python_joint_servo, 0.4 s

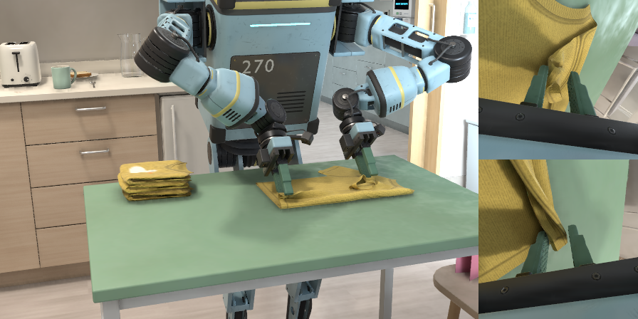R joints 107 23 -126 118 -156 77 30, 469 -106 31, 68 -2 -74, 74 1 68, 28. L joints 95 35 -117 130 14 -87 22, 414 139 36, 67 1 -74, 74 1 67, 28. Torso joints 455. Base. Camera 1698 -567 469, -93 26 -26, 28 96 -2
right.servo_j([1.861, 0.397, -2.207, 2.066, -2.721, 1.351, 0.518])
right.gripper.move(0.028)
left.servo_j([1.649, 0.614, -2.050, 2.272, 0.244, -1.512, 0.389])
left.gripper.move(0.028)
torso.move(0.455)
base.move(0.000, 0.000, 0.000)

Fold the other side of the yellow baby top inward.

right.servo_j([1.866, 0.399, -2.204, 2.064, -2.716, 1.346, 0.513])
left.servo_j([1.657, 0.617, -2.046, 2.272, 0.252, -1.505, 0.381])
